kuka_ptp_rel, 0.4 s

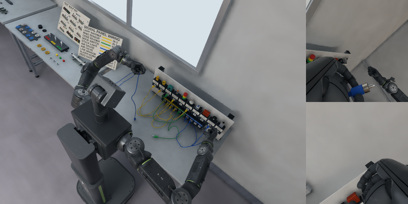R joints 92 102 -98 113 129 -8 38, 507 -401 390, 56 79 -26, 82 -57 0, 14, tips 14 21 90, 14 58 92, 5 36 63, -9 34 55, -18 33 50. L joints 65 46 -25 122 111 -64 85, 379 53 570, -47 -86 -18, -88 44 19, 3, tips 14 -29 90, 15 -51 91, 6 -38 53, -8 -36 46, -18 -36 42. Torso joints 801. Base. Camera -245 -459 1390, 52 32 -79, 66 -74 13

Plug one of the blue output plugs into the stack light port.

R: GRIP(14.1)
L: PTP_REL {A1 -2.27, A2 -0.80, A3 -7.49, A4 6.67, A5 -14.47, A6 4.72, A7 7.07}
L: GRIP(0.0)
